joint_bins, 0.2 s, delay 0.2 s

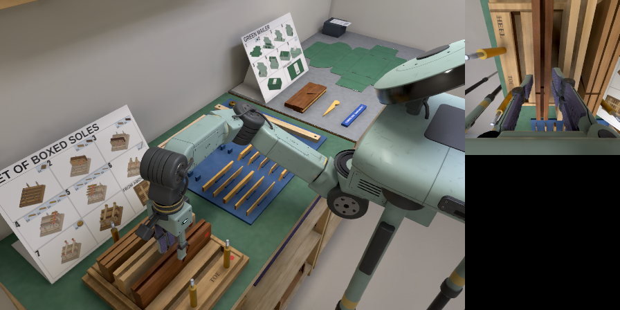R joints -12 115 -76 85 -65 104 14, 480 446 136, 0 1 -100, 100 1 0, 35. Torso joints 597. Base. Camera 92 779 831, 44 -63 -64, -80 -59 3

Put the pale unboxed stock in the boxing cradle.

140 134 137 121 132 139 115 74 128 128 128 128
